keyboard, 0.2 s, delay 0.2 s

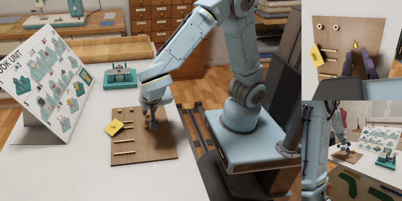R -29 488 610, -16 91 39, 92 0 38, 22. Camera 542, -2 59 81, 100 3 0

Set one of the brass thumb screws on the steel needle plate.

-
